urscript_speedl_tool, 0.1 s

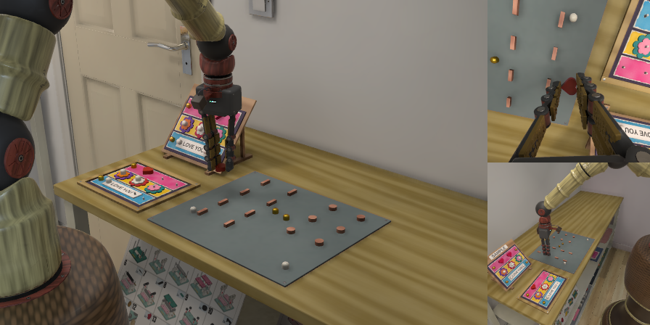R -69 635 1511, 0 100 0, -89 0 46, 25. Base. Camera 716, -1 39 92, 100 3 0

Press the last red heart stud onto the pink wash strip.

speedl(in_tool([0.013, 0.100, 0.001, 0.03, 0.02, 0.77]), a=5)
rq_move(255)
set_base([0.000, 0.000, 0.00])
